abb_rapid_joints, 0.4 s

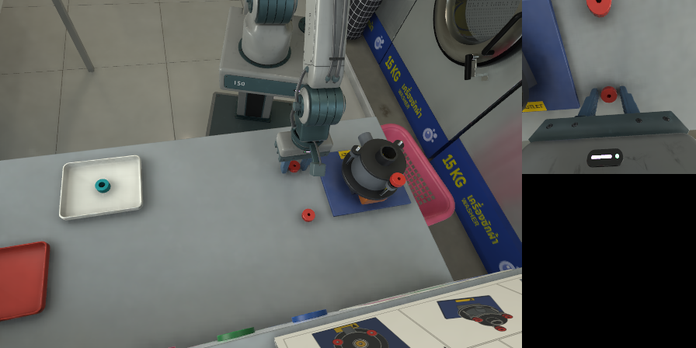R joints -12 22 0 118 0 39 -3, 483 91 834, 0 0 -100, 27 -96 0, 40. Torso joints 416. Camera 844 -38 1463, -46 7 -88, -6 99 11
MoveAbsJ [-11.9,22.4,0.2,118.0,0.1,39.4,-3.4], vmax, fine, tool0;
g_MoveTo 39.6;
Set_torso [415.5];

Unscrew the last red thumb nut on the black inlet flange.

MoveAbsJ [-12.0,20.4,0.1,117.3,0.2,42.0,-2.8], vmax, fine, tool0;
